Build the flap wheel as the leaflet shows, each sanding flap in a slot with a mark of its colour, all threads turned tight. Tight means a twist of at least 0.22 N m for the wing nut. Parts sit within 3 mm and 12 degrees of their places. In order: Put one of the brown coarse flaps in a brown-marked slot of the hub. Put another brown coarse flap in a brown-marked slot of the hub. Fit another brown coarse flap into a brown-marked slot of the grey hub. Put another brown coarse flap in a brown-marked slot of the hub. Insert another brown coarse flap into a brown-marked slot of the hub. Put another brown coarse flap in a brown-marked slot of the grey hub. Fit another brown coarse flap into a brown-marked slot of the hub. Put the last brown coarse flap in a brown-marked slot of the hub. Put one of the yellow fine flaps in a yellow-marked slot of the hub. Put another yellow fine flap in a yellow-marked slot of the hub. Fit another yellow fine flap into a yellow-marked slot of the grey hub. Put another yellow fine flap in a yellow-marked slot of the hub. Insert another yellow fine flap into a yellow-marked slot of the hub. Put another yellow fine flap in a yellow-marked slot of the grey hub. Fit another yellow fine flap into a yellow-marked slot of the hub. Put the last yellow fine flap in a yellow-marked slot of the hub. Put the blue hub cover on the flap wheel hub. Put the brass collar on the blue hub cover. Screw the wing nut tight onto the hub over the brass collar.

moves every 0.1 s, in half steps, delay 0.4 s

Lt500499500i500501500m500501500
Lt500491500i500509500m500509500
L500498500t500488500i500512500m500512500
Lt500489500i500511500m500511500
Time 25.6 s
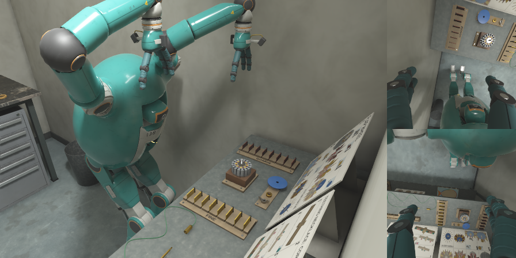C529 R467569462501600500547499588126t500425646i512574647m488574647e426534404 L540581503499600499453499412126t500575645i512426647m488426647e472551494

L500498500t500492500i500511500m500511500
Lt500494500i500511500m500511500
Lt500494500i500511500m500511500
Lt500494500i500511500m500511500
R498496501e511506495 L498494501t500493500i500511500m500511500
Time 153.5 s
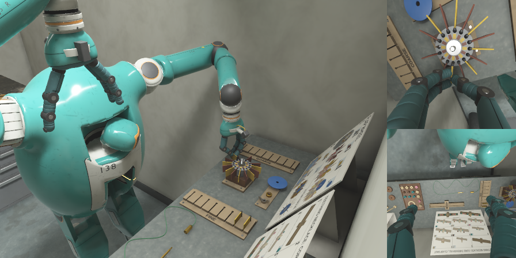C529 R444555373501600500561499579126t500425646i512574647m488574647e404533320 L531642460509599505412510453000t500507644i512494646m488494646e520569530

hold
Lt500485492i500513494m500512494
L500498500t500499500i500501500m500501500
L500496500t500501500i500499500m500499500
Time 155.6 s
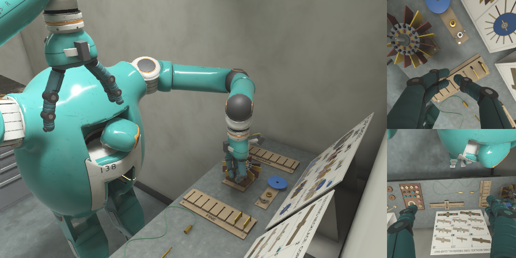C529 R444555373501600500561499579126t500425646i512574647m488574647e404533320 L528634411502600502541501409007t500513645i512488646m488488646e535585484

L498558480498480500500
L499550494498494500500
L500536500
L500522502
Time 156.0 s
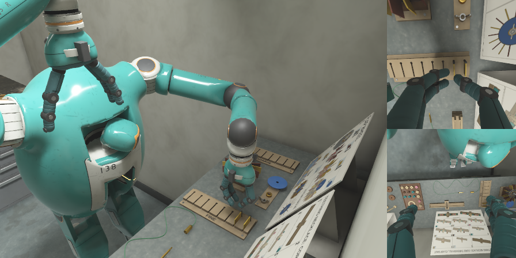C529 R444555373501600500561499579126t500425646i512574647m488574647e404533320 L527645397500600501577501436008t500513645i512488646m488488646e533593470

L500510502
hold
L500500500
hold
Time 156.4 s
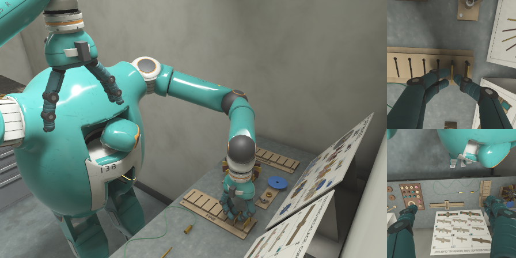C529 R444555373501600500561499579126t500425646i512574647m488574647e404533320 L527653396500600500579500438008t500513645i512488646m488488646e531597470

hold
Lt500496500i500504500m500505500
hold
Li500504500m500505500
Lt500496500i500505500m500505500
L500484500t500501500i500501500m500501500
L500456500t500488494i500509495m500509495
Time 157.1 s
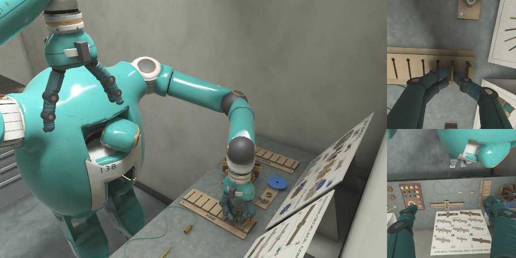C529 R444555373501600500561499579126t500425646i512574647m488574647e404533320 L527654396500600500579500438004t500511645i512490646m488490647e531598470

L503432508500510500500t500476486i500518490m500518490
L505420523500530500500t500469479i500523486m500524486
L511420546500554500500
L516424564500578500500i500523487
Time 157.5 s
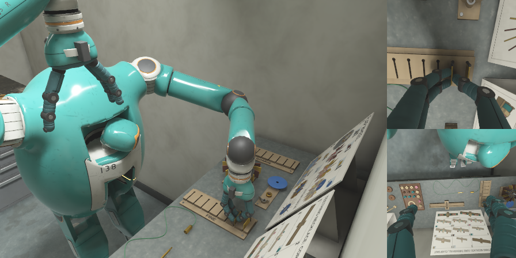C529 R444555373501600500561499579126t500425646i512574647m488574647e404533320 L527651396500600500579500438000t500510646i512492647m488493647e532596470

L519444577502592498500t500472481m500524486
L519472579502596498500
L518494581504598498500
L519502579504598498500
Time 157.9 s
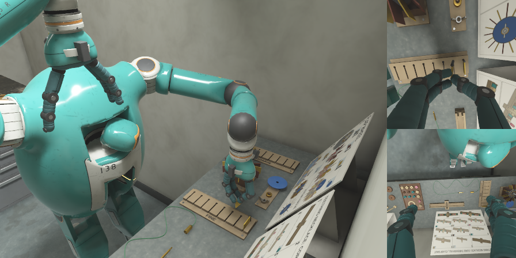C529 R444555373501600501561499579126t500425646i512574647m488574647e404533320 L529633405501600499550499414000t500507644i512494645m488494646e535586479

L518502581504598498500
L518500581504598498500
L518500581504598498500
L519500579506598499500
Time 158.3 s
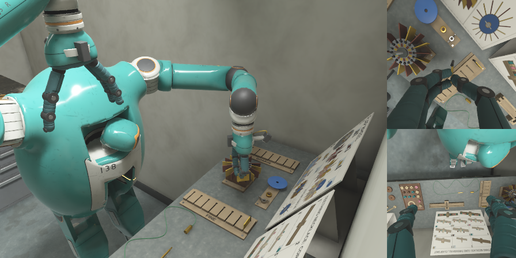C529 R444555373501600501561499579126t500425646i512574647m488574647e404534320 L533629422504600499481500402000t500507644i512494645m488494646e535580496

L521500579506600499500
L519500579506598499500
L517500579506594497500
L516502570504586497500
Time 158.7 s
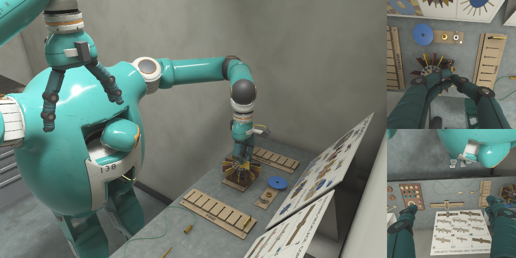C529 R444555373501600501561499579126t500425646i512574647m488574647e404533320 L537629439506600499421504439000t500507644i512494645m488494646e529574515

L513514558504572498500
L511532542504552498500
L507538525504532498500
L503528510502514500500
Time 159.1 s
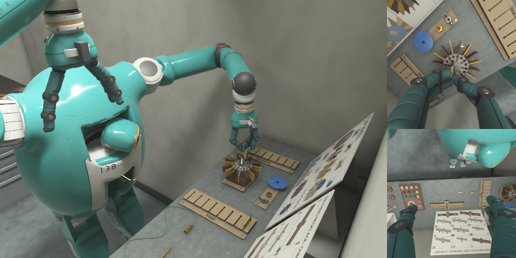C529 R444555373501600501561499579126t500425646i512574647m488574647e404533320 L540630455508600498400508502000t500507644i512494645m488494646e520565530

L500514502500504500500
hold
hold
hold
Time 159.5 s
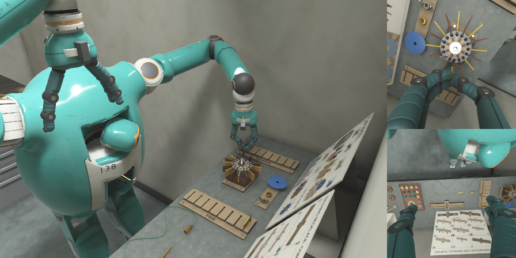C529 R444555373501600500561499579126t500425646i512574647m488574647e404534320 L542636462509600498405509529000t500507644i512494645m488494646e517564533

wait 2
L500502500
L500504500
L498508500
L498508498
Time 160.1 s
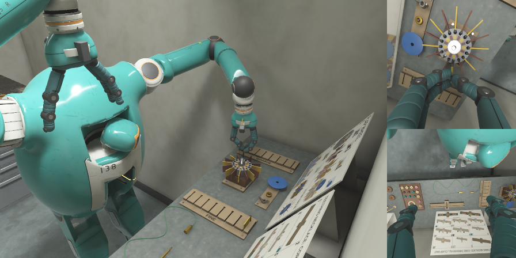C529 R444555373501600500561499579126t500425646i512574647m488574647e404533320 L542637461509600498405509529000t500507644i512494645m488494646e517564533

L500510500
L500510500
L500510500
L500512500
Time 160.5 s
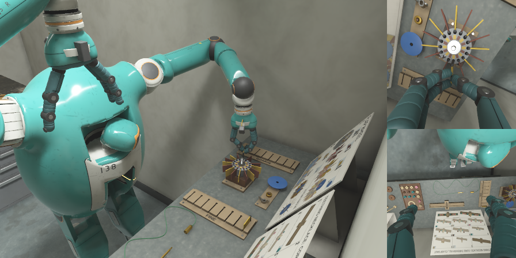C529 R444555373501600500561499579126t500425646i512574647m488574647e404533320 L541638461509600498405509529000t500507644i512494645m488494646e518565533

L500512500
L500512500
L500510500
L500510500
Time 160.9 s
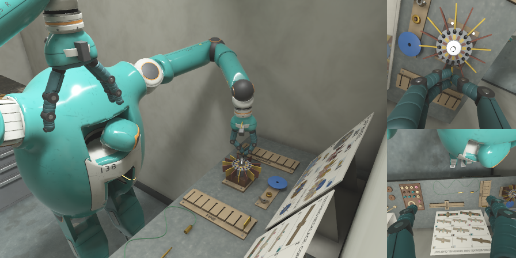C529 R444555373501600500561499579126t500425646i512574647m488574647e404533320 L542640461509600498405509529000t500507644i512494645m488494646e518566533

L500508500
hold
L500502500
hold
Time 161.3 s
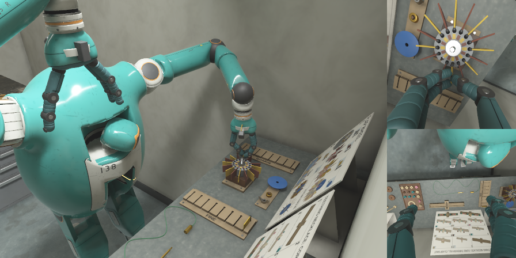C529 R444555373501600500561499579126t500425646i512574647m488574647e404533320 L542643461509600498405509529000t500507644i512494645m488494646e518567533

hold
L500498500t500485492i500512494m500513494
Lt500499500i500501500m500501500
L500494500t500501500i500499500m500499500
L500492500t500502500i500498500m500497500
L500484500i500498499
L500474496500496500500t500501499
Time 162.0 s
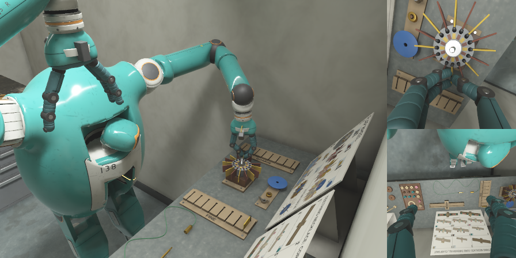C529 R444555373501600500561499579126t500425646i512574647m488574647e404533320 L542643461509600498405509529000t500507644i512493646m488494646e518567533

L498460482498480500500i500499500
L494454463496458502500
L493470439496434503500t500501501i500498501m500498500
L491490422496414503500t500502501e546546433
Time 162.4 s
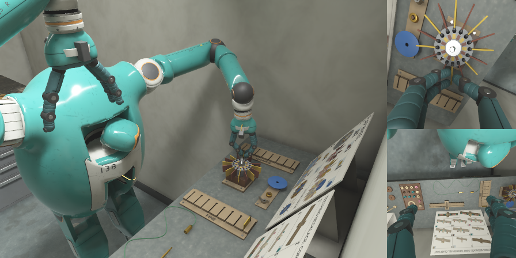C529 R444555373501600500561499579126t500425646i512574647m488574647e404533320 L542640461509600498405509529002t500510644i512491645m488491646e518566533

L490500414496404503500t500502501m500498500
L488500414494402503500t500502501
L486502414494402503500
L488500414496402502500i500499500m500499500
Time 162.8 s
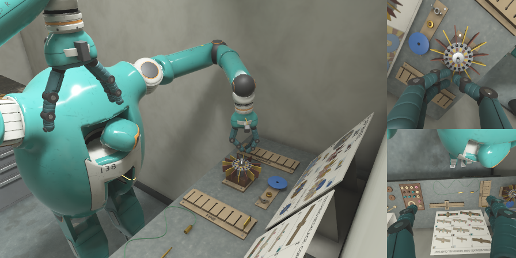C529 R444555373501600500561499579126t500425646i512574647m488574647e404533320 L540633452508600498401507492004t500511644i512490646m488490646e525571524

L490500416498402502500
L488500414496400502500
L488500414496402502500
L488500414498402502500
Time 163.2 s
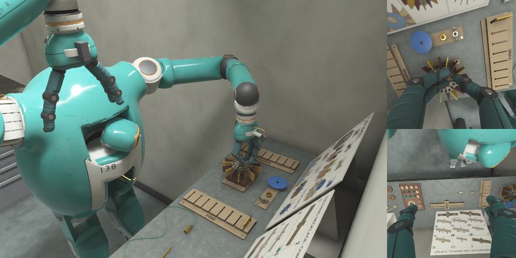C529 R444555373501600500561499579126t500425646i512574647m488574647e404533320 L538633431505600499437502422007t500513645i512489646m488488646e532581506

L490500416498402500500
L490506416498404500500
L489526422498410500500
L490548430498418500500
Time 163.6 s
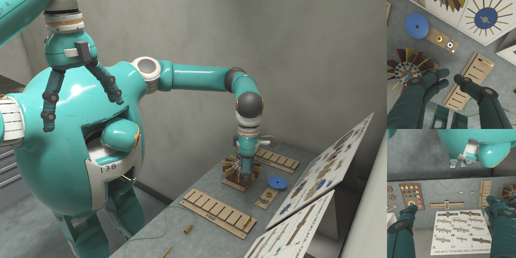C529 R444555373501600500561499579126t500425646i512574647m488574647e404533320 L535633415503600499496500400008t500513645i512488646m488488646e535586486

L492560449498438500500
L494564465500458500500
L498558484500478500500
L498548496
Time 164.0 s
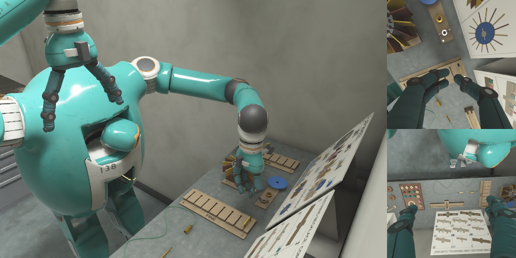C529 R444555373501600500561499579126t500425646i512574647m488574647e404533320 L533638396501600500565500424008t500513645i512488646m488488646e533591469

L500536500498500500500
L500522500
L500510500
hold
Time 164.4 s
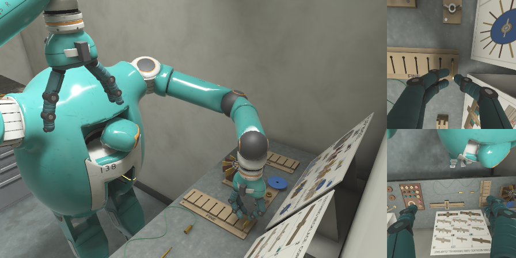C529 R444555373501600500561499579126t500425646i512574647m488574647e404533320 L532651391500600501579500439008t500513645i512488646m488488646e530597465

hold
hold
hold
Lt500495500i500504500m500504500
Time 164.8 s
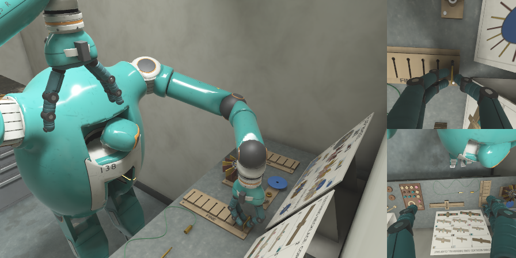C529 R444555373501600500561499579126t500425646i512574647m488574647e404533320 L532654391500600500579500439008t500513645i512488646m488488646e530599465

hold
Lt500495500i500504500m500504500
Lt500495500i500504500m500505500
L500484500t500500499i500499500
L500456500t500488494i500508496m500508496
L503432506500510500500t500476486i500518491m500517491
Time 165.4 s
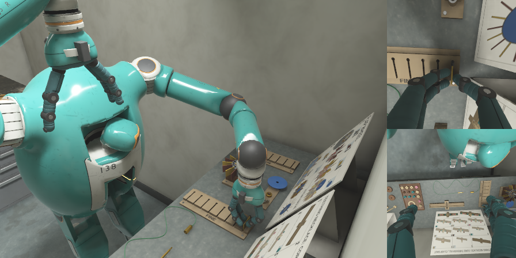C529 R444555373501600500561499579126t500425646i512574647m488574647e404533320 L532654391500600500579500438001t500509646i512491646m488491646e530599465

L506420519500530500500t500468478i500525486m500523486
L510430535500556500500t500470479i500525486
L514448550500580502500i500525486m500524486
L517472558500594502500t500471480
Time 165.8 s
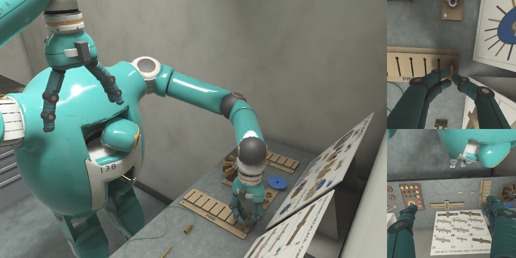C529 R444555373501600500561499579126t500425646i512574647m488574647e404533320 L532648391500600500578500438000t500507645i512492646m488493646e531595466

L517488560500598500500
L517496562500600498500
L517500562500600500500
L517500560500600500500
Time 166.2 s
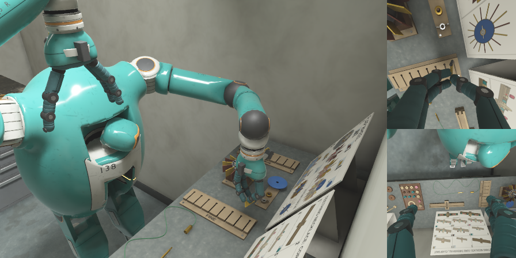C529 R444555373501600501561499579126t500425646i512574647m488574647e404533320 L535634401501600499534499406000t500506644i512492646m488493646e534587476

L519502561500600498500
L519500561500600498500
L517500562500598498500
L517500562500600496500
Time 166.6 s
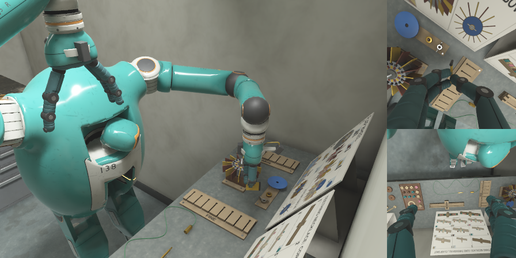C529 R444555373501600501561499579126t500425646i512574647m488574647e404533320 L538634413502600497470498405000t500506644i512492646m488493646e535584490

L517500560500600496500
L517500560500598496500
L517500562500600496500
L517500562503600494500
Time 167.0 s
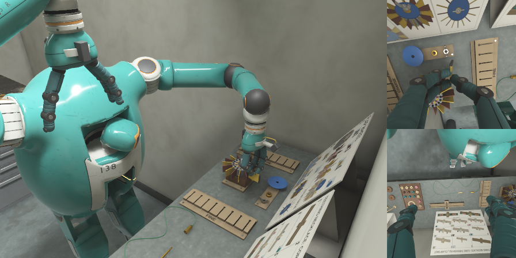C529 R444555373501600501561499579126t500425646i512574647m488574647e404533320 L542634426503600496414500449000t500506644i512492646m488493646e533580505

L519500563503600494500
L517500558501594494500
L516500552501588494500
L511504544502572496500
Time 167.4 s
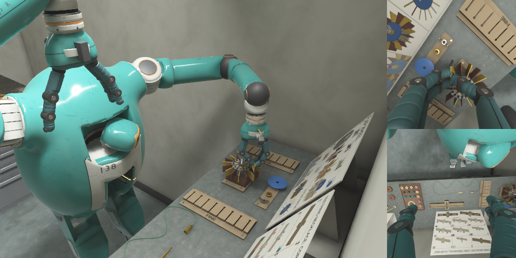C529 R444555373501600501561499579126t500425646i512574647m488574647e404533320 L546634441504600494405506529000t500506644i512492646m488493646e528575518

L508510531502552496500
L506514519500532498500
L503514508500514500500
L500510502500504500500
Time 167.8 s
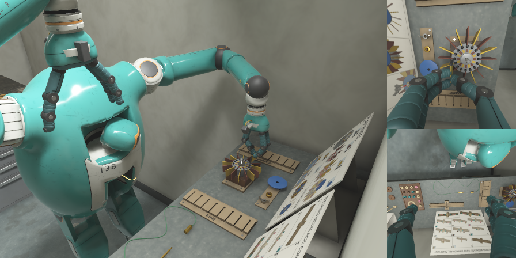C529 R444555373501600500561499579126t500425646i512574647m488574647e404533320 L549634452504600492440509580000t500506644i512492646m488493646e522570527

hold
hold
hold
Lt500472481i500526486
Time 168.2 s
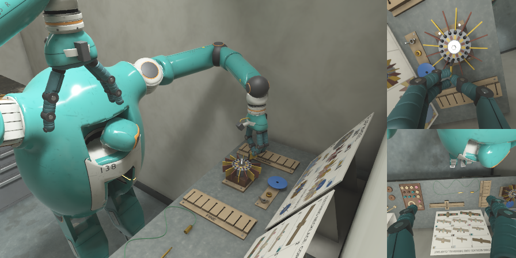C529 R444555373501600500561499579126t500425646i512574647m488574647e404533320 L550636455504600492453509588000t500506644i512492646m488493646e521569529

hold
hold
L500502500
L500506502
L500508502
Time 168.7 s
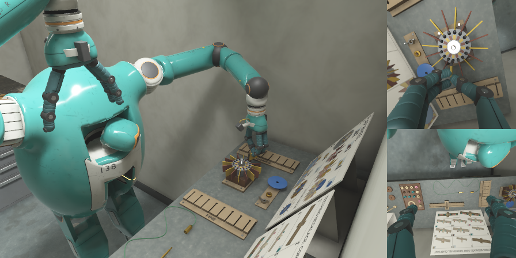C529 R444555373501600500561499579126t500425646i512574647m488574647e404533320 L550636455504600492453509588000t500506644i512493646m488493646e521569529

L500508502
L500510500
L500510500
L500512500
L500512500
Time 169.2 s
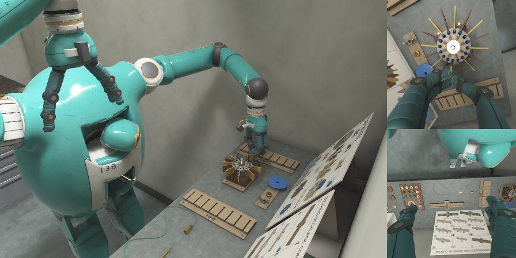C529 R444555373501600500561499579126t500425646i512574647m488574647e404533320 L550638455505600492453509588000t500506644i512493646m488493646e521570529

L500512500
L500510500
L500510500
L500510500
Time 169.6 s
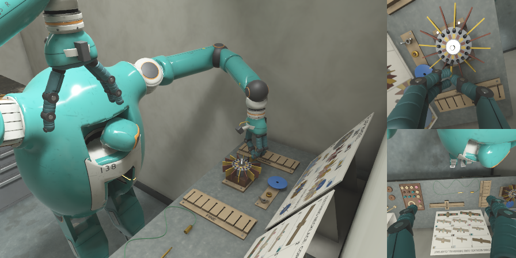C529 R444555373501600500561499579126t500425646i512574647m488574647e404533320 L550640455504600492453509588000t500506644i512493646m488493646e521571529

L500508500
hold
hold
hold
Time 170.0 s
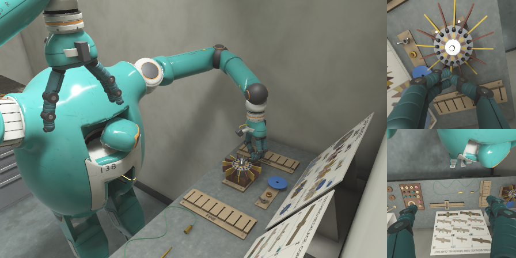C529 R444555373501600500561499579126t500425646i512574647m488574647e404533320 L550643455504600492453509588000t500506644i512493646m488493646e522572529

L500498500t500485492i500514494m500513494
L500496500t500499500i500501500m500501500
L500488500t500501500i500499500m500499500
L500484500t500502500i500497500m500497500
L500488500t500503499i500497499m500497499
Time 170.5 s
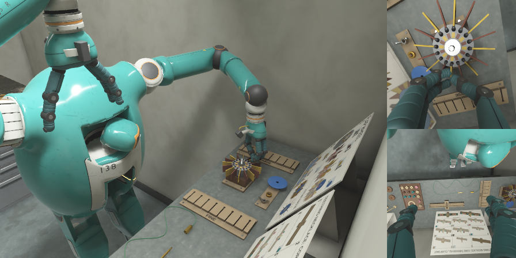C529 R444555373501600500561499579126t500425646i512574647m488574647e404533320 L550643455504600492453509588000t500506644i512493646m488493646e522572529

L502494498500496500500t500508500i500492500m500492500
L509498491500480502500t500517500i500484500m500484500
L521500480502458504500t500523501i500478501m500478501
L532500470503432506500t500527500i500474500m500474500
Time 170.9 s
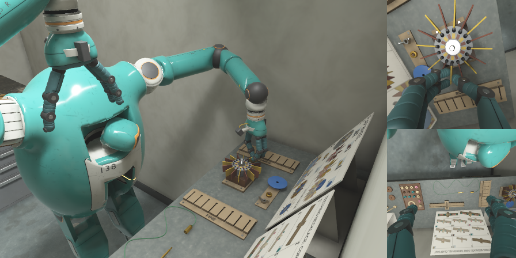C529 R444555373501600500561499579126t500425646i512574647m488574647e404533320 L550640455504600492453509588004t500510645i512489646m488490646e521571529

L541500461503410506500t500523500i500478500m500477500
L545500457503400504500e530526439
L545500457505400505500
L541498461506408503500
